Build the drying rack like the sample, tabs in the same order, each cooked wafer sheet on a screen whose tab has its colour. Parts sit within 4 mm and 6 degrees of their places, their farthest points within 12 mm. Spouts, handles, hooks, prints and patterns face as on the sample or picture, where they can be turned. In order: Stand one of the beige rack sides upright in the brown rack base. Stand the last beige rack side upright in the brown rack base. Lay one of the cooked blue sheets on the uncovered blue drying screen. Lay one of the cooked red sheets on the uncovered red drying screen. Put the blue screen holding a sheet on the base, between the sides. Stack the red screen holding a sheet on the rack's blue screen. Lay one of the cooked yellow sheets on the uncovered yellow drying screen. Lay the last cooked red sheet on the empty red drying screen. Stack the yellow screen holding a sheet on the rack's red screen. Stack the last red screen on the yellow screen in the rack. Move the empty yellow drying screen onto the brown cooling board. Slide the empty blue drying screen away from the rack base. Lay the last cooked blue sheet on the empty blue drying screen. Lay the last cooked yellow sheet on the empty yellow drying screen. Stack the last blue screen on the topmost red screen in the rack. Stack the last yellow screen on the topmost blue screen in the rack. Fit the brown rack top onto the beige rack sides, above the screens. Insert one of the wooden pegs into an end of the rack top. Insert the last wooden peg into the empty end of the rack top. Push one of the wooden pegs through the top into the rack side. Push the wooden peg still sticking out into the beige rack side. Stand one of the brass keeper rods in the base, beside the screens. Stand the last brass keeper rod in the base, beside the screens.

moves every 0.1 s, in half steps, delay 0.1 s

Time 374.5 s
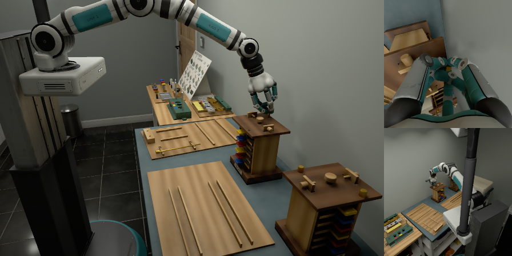C526 R573599495540591489558466426014t500485645i512495649m490487617r492510649l485495645e453501505

R496504499
R498504499
R498504499
R496504499
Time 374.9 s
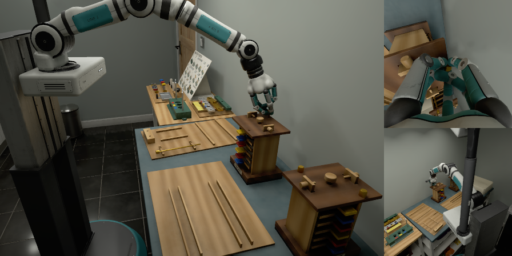C526 R573600495540591489558466426014t500485645i512495649m490487617r492510649l485495645e454502505

R496504499
R497504497
R497504497
hold
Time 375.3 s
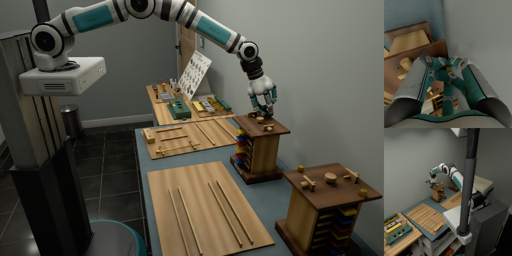C526 R573602496540591489558466426014t500485645i512495649m490487617r492510649l485495645e454503505

Rt500499502i497502497r503498498l499500502
Ri495503496r504496496l499501503
Rt500499502i493505494r505496495l501502502
R498498499i490506493r506495494l501502502
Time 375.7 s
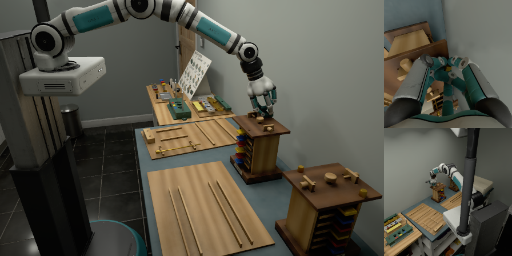C526 R573602495540591489558466426015t500483647i513495648m490487617r492511649l484495647e454503505

Rt500498499i503501498r499503498l499500500
Rt500497498i507499499r497506500l498498498
Rt500497496i510496501r496507501l492494500
Rt500499499i509495502r496505503l494495499
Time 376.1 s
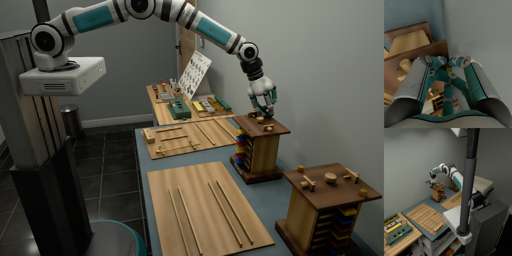C526 R573602496540591489558466426017t500482647i514496647m490487617r491512647l483496648e454503505

Rt500500501i502498501r499501501l500499499
Rt500501502i498500500r500498500l503502499
Ri496501500r501497499l506503499
Rr501499499l503502500
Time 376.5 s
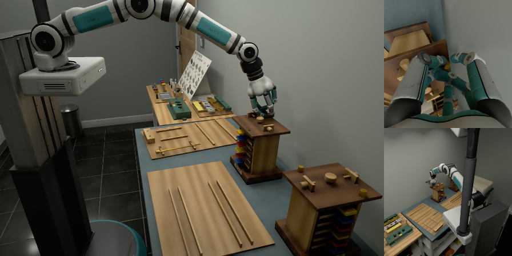C526 R573602496540591489558466426022t500481646i521493648m490487617r488517648l480493646e454503505

Ri499501500l501501500
hold
Rl499500500
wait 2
R494476498
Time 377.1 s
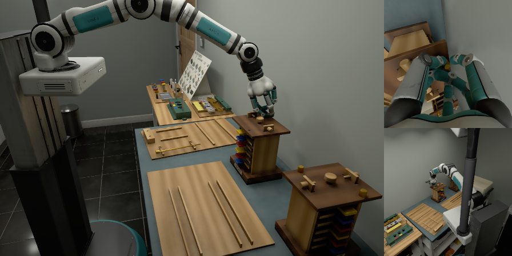C526 R573602496540591489558466426020t500481647i519494648m490487617r489516647l483495646e454503505

R493454497
R487444495i500500499
R481450495r499500499
R486466497i501500499
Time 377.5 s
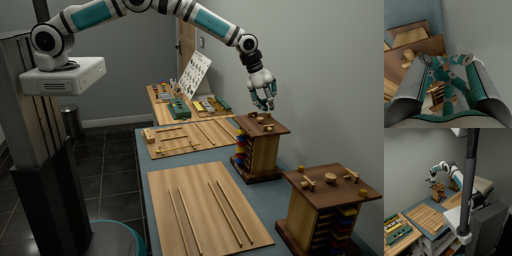C526 R571594495541591489558465426020t500481647i518494647m490487617r489516647l483495646e452498505

hold
Rr500501500
hold
R497498497 B500501500
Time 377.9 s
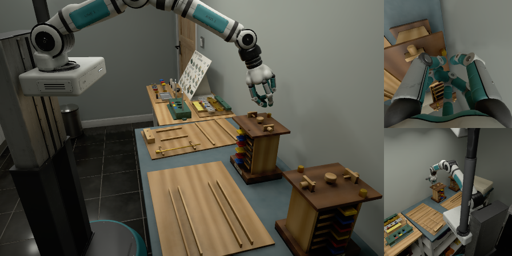C526 R570591495541591489558466426021t500481647i519494646m490487617r488516647l483495646e450495505

B498507500
B494519500
B491532500
B489541500
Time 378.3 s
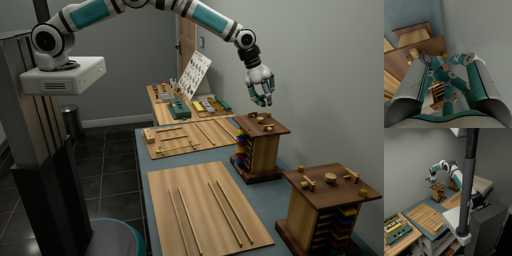C526 R569591498540591490558466426021t500481647i519494646m490487617r488516647l483495646e449494508

B488543500
B489539500
B492529500
B495516500
